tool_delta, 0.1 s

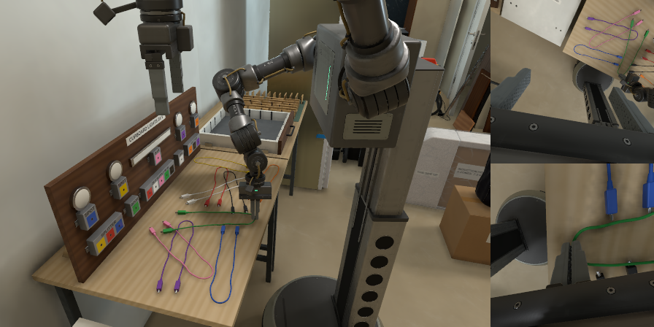R 34 718 911, 0 98 -18, -100 0 1, 2. L -130 172 551, 0 100 0, 2 0 100, 110. Base. Camera 1572, 0 49 87, 100 0 0

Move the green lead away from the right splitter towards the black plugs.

R499495504500499500498 L500500500 B500500500
